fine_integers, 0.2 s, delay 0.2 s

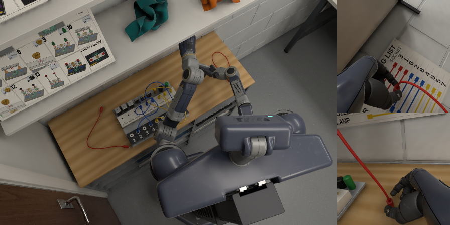R 578 -79 35, -6 73 -68, 97 20 13, 11, tips 15 28 125, 15 66 126, 6 43 74, -10 41 66, -22 39 59. L 623 -23 379, 72 11 -68, -67 37 -65, 2, tips 15 -35 124, 16 -58 125, 7 -45 63, -10 -43 56, -22 -42 51. Base. Camera -40 253 1444, 31 -10 -95, -29 -96 1
57789,-7925,3540,-15068,-19666,-7935,1135,1506,2833,12473,1538,6601,12594,613,4334,7392,-975,4050,6602,-2160,3947,5948,62325,-2329,37924,-13739,19317,-4655,173,1531,-3452,12413,1581,-5779,12524,670,-4470,6269,-1012,-4339,5552,-2208,-4216,5063,0,0,0

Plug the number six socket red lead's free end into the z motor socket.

57431,-7914,3499,-15034,-20155,-8947,1123,1515,2806,12476,1488,6617,12588,603,4351,7360,-974,4050,6610,-2158,3956,5928,62302,-2336,37937,-13739,19317,-4656,12,1789,-5096,11877,1855,-4109,11854,660,-4435,6338,-1044,-4283,5561,-2170,-4215,5057,2,-10,-2
